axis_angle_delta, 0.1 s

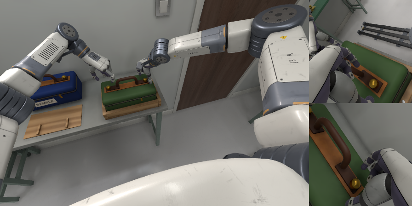R 627 -126 164, 0 0 -100, 90 44 0, 45, tips 15 5 126, 15 86 121, 7 44 74, -10 40 66, -21 39 59. L 627 73 201, 0 -1 -100, 51 86 -1, 43, tips 15 -6 121, 15 -84 119, 6 -43 74, -10 -40 66, -22 -39 60. Base. Camera 120 -22 634, 56 -18 -81, -30 -95 0

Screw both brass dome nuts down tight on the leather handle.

right position: 0.1 -0.1 0.0; rotation: 0.11 -0.03 0.99 4.5; gripper: 4.2; thumb: 0.0 -0.1 -0.3; index: 0.1 -1.1 -1.4; middle: 0.0 0.0 0.0; ring: 0.0 0.0 0.0; little: 0.0 0.0 0.0
left position: 0.0 0.0 0.0; gripper: 2.9; thumb: 0.1 -1.0 -1.4; index: 0.1 1.0 -1.1; middle: 0.0 0.0 0.0; ring: 0.0 0.0 0.0; little: 0.0 0.0 -0.1
base: 0.0 0.0 0.0
